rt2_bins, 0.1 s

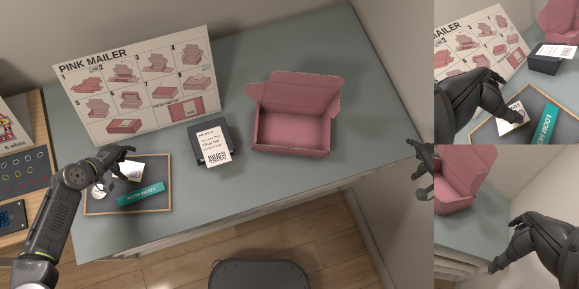R 482 -334 974, 17 1 -99, 98 7 17, 61, tips 13 -11 103, 13 89 104, 5 37 62, -9 33 56, -18 33 50. L 483 432 920, -6 -36 -93, -98 21 -2, 50, tips 13 3 105, 13 -82 105, 5 -36 62, -8 -34 55, -18 -33 50. Base. Camera 236 188 1888, 30 0 -95, 0 -100 0

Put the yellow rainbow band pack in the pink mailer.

0 128 128 128 128 128 128 63 128 128 128 128 128 128 128 128 128 128 128 128 128 128 128 128 131 118 128 128 129 96 128 128 128 128 128 128 128 128 128 128 128 128 128 128 128 128 128 128
